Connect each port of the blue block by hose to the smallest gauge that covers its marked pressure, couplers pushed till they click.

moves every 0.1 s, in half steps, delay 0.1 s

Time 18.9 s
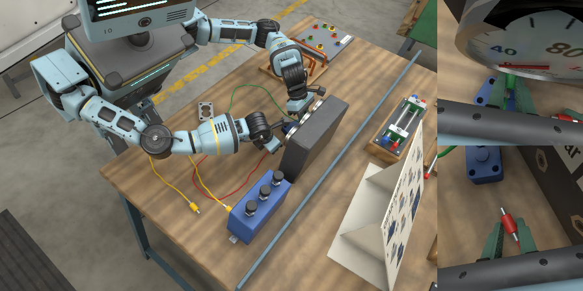C552 R562735433543585531558501418017e463697403 L595725449541584466436500423016e558689543

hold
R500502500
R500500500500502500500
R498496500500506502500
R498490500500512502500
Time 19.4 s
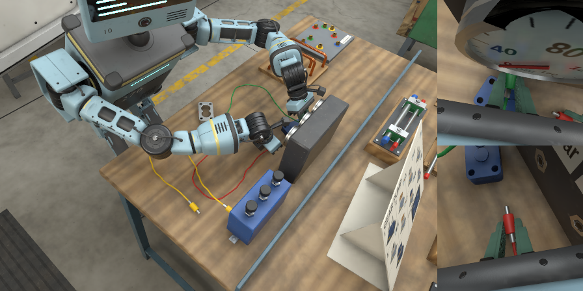C552 R562735433543585530557500418016e463696402 L595725449541584466436500423016e558689543

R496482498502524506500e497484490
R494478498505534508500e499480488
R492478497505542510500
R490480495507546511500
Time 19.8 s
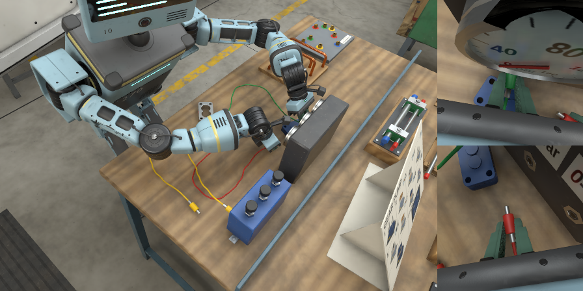C552 R561732433545586524543504410016e462694401 L595725449541584466436500423016e558689543

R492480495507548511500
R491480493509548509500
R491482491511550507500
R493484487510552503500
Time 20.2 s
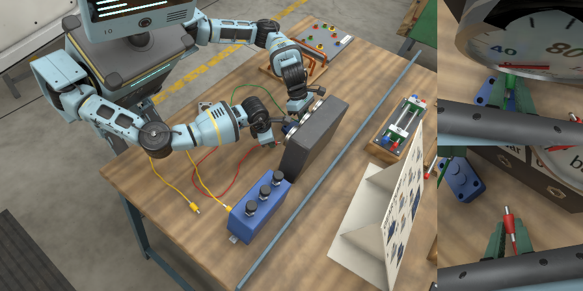C552 R559727431544589512503512401016e463691400 L595725449541584466436500423016e558689543

R497486486510550499500
R499488486510550495500
R501492486507550491500e495496492
R501496486503548488500
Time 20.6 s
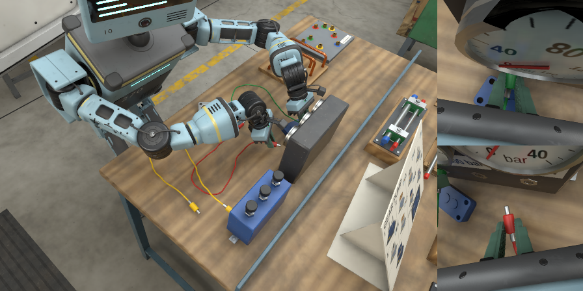C552 R559724428548588501466520408016e462690398 L595725449541584466436500423016e558689543

R503498484501544486500
R505502482501540488500
R507502483499530490500
R505502490498518494500
